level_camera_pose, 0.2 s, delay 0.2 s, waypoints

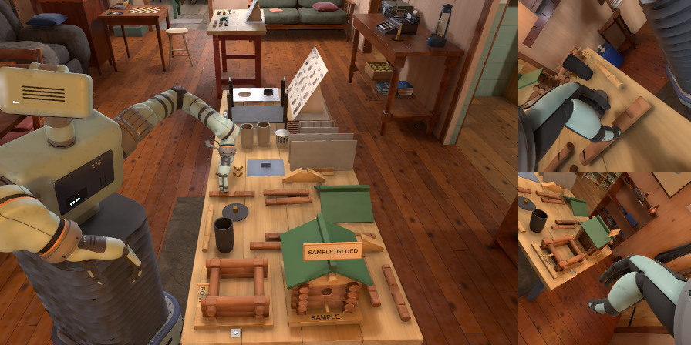R -250 505 398, 0 100 0, 96 0 27, 32, tips 13 17 104, 17 62 105, 3 62 105. L -129 786 1027, 1 100 -1, 1 1 100, 33, tips 12 -17 105, 18 -62 105, 3 -63 106. Base. Camera 836, 0 58 82, 100 0 0
R437626350500600500596500527032t500500500i500500500m500500500 L468697507501600499501501600033t500500500i500500500m500500500 B500500500

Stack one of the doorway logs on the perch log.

R437626349500600500596500527032i500499500 L468697507500600499500501600033m500499500
